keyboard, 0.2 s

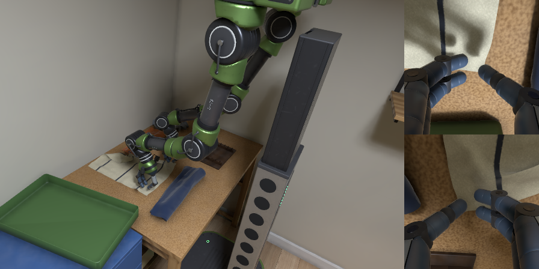R -52 894 1159, -5 100 2, -96 -5 28, 8, tips 0 -14 146, 12 12 146, -12 12 146. L -148 895 947, -4 100 3, 86 5 -50, 12, tips 0 17 146, 12 -13 147, -12 -13 146. Base. Camera 939, 7 52 85, 99 -13 0

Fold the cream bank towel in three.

R> a1 f1 s1 z44 thumb 0 -14 0 index 0 14 0 middle 0 14 0 L> a1 f1 w1 z42 thumb 0 13 0 index 0 -12 0 middle 0 -13 0
